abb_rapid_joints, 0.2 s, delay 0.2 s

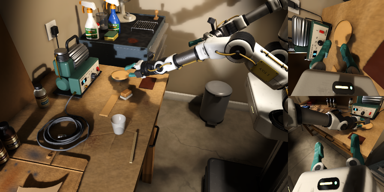R joints 2 -14 3 143 -72 -44 -134, 427 -44 1105, 68 67 -29, 72 -69 10, 72. L joints -12 52 3 72 -12 -10 110, 727 6 968, 87 -26 -42, -46 -8 -89, 24. Torso joints 610. Camera 449 905 1500, 18 -79 -59, -97 -24 2
T_ROB_R: MoveAbsJ [2.4,-14.2,3.4,142.8,-72.2,-44.1,-134.5], vmax, fine, tool0;
T_ROB_R: g_MoveTo 72.0;
T_ROB_L: MoveAbsJ [-11.8,52.2,3.0,72.2,-11.5,-9.6,110.1], vmax, fine, tool0;
T_ROB_L: g_MoveTo 23.9;
Set_torso [610.4];

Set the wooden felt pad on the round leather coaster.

T_ROB_R: MoveAbsJ [2.4,-14.3,3.4,142.7,-72.3,-44.0,-134.3], vmax, fine, tool0;
T_ROB_L: MoveAbsJ [0.0,47.8,15.0,79.3,-16.5,-11.0,123.2], vmax, fine, tool0;
T_ROB_L: g_MoveTo 32.3;
